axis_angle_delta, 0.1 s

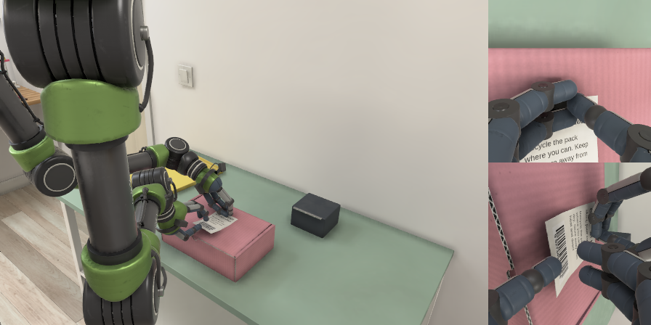R 468 13 919, 83 -1 -56, 56 -1 83, 13, tips 0 -15 144, 12 15 146, -12 15 146. L 581 6 900, 29 -42 -86, -11 -91 41, 0, tips 0 7 144, 12 -3 146, -12 0 142. Base. Camera -152 -630 1553, 70 55 -45, 63 -78 2

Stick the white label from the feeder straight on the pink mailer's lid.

right position: 0.1 0.0 0.0; rotation: -0.29 0.96 0.04 0.1; gripper: 1.3; thumb: 0.0 -0.1 0.1; index: 0.0 0.0 0.0; middle: 0.0 0.0 0.0
left position: 0.2 0.0 -0.4; rotation: 0.81 -0.58 0.07 0.1; gripper: 0.0; thumb: 0.0 -0.1 -0.1; index: 0.0 0.0 0.0; middle: 0.0 -0.9 0.4
base: 0.0 0.0 0.0
